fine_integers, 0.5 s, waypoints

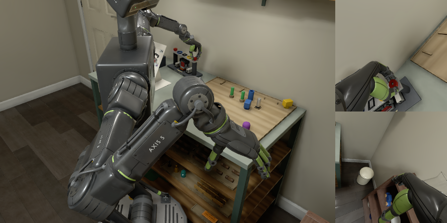R 314 -461 359, 0 0 -100, 100 0 0, 96, tips 15 -12 123, 21 106 124, 4 106 125, -13 107 122, -28 104 102. L 321 742 142, 0 1 -100, -87 -50 -1, 18, tips 18 -29 124, 24 -62 125, 6 -62 125, -10 -40 60, -21 -40 55. Base. Camera 172 -903 801, -2 84 -55, 100 1 -1
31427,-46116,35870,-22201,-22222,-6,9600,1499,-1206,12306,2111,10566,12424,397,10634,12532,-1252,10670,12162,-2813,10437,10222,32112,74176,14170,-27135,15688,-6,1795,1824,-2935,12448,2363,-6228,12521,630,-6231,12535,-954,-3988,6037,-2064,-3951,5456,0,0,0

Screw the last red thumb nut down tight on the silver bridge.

31434,-46117,35867,-22199,-22219,12,9600,1492,-1201,12307,2112,10562,12425,393,10631,12533,-1256,10666,12164,-2816,10434,10224,32121,74284,14282,-27077,15697,6,2188,1823,-2639,12449,2412,-6553,12501,650,-6566,12546,-943,-3973,5925,-2055,-3952,5297,-13,1,5
